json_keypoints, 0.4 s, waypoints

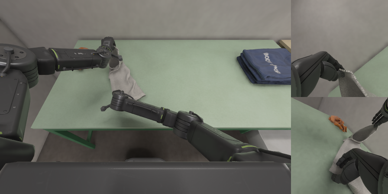R 477 169 814, 8 8 -99, 95 30 10, 26, tips 13 18 104, 17 56 105, 3 57 105, -10 57 102, -23 58 92. L 752 191 992, 67 0 -74, -74 -1 -67, 0, tips 12 -34 105, 18 -44 106, 4 -41 105, -10 -38 102, -23 -40 92. Base. Head 0 57. Camera 123 1 1411, 54 0 -84, 0 -100 0
{"right": {"points": [467.5, 159.7, 933.6, 455.1, 162.0, 812.0, 498.9, 175.7, 816.5], "thumb": [13.0, 18.1, 104.5], "index": [17.4, 56.5, 105.3], "middle": [3.2, 57.0, 104.7], "ring": [-10.2, 56.8, 102.0], "little": [-23.3, 57.9, 91.8]}, "left": {"points": [671.6, 190.7, 1080.7, 744.7, 190.8, 985.0, 759.5, 190.9, 998.4], "thumb": [12.2, -33.6, 104.7], "index": [18.3, -43.6, 106.0], "middle": [3.6, -40.7, 105.5], "ring": [-10.2, -38.5, 102.5], "little": [-23.4, -39.7, 91.8]}, "base": [0.0, 0.0, 0.000], "head": [0.000, 0.999]}

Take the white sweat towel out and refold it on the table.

{"right": {"points": [464.0, 158.1, 931.6, 473.9, 167.7, 811.9, 494.5, 174.1, 816.1], "thumb": [12.2, 24.8, 104.6], "index": [17.3, 48.5, 105.3], "middle": [3.3, 50.5, 104.9], "ring": [-10.2, 48.8, 102.0], "little": [-23.4, 49.9, 91.8]}, "left": {"points": [672.0, 190.8, 1080.5, 745.0, 191.0, 984.8, 759.8, 191.1, 998.2], "thumb": [18.5, -72.4, 79.6], "index": [14.8, -19.3, 92.9], "middle": [4.4, -29.0, 98.5], "ring": [-10.2, -38.4, 102.5]}, "base": [-0.3, 0.0, 0.000]}
